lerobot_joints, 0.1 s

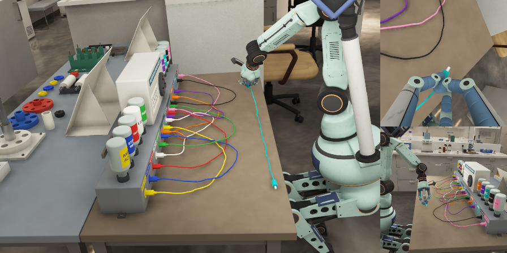R joints 19 -15 132 -47 38 165, 328 -238 76, 14 -60 -79, -87 -46 19, 5, tips 0 -6 146, -11 -6 127, -6 12 149. Torso joints 12. Base. Camera 381 1470 767, 12 -87 -47, -99 -9 -9
{"j1.pos": 19.2, "j2.pos": -14.6, "j3.pos": 131.7, "j4.pos": -47.2, "j5.pos": 38.3, "j6.pos": 165.4, "grip.pos": 4, "thumb_x.pos": 0.0, "thumb_y.pos": -6.1, "thumb_z.pos": 146.0, "index_x.pos": -10.7, "index_y.pos": -5.7, "index_z.pos": 126.8, "middle_x.pos": -6.1, "middle_y.pos": 12.1, "middle_z.pos": 149.0, "t1.pos": 11.9, "forward.pos": 0.0, "left.pos": 0.0, "turn_left.pos": 0.0}

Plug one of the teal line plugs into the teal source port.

{"j1.pos": 19.5, "j2.pos": -12.8, "j3.pos": 124.8, "j4.pos": -42.5, "j5.pos": 38.7, "j6.pos": 157.3, "grip.pos": 0, "thumb_x.pos": 0.0, "thumb_y.pos": 6.1, "thumb_z.pos": 138.6, "index_x.pos": -10.3, "index_y.pos": -6.2, "index_z.pos": 127.1, "middle_x.pos": 4.1, "middle_y.pos": -2.9, "middle_z.pos": 141.4, "t1.pos": 11.9, "forward.pos": 0.2, "left.pos": 0.0, "turn_left.pos": 0.0}
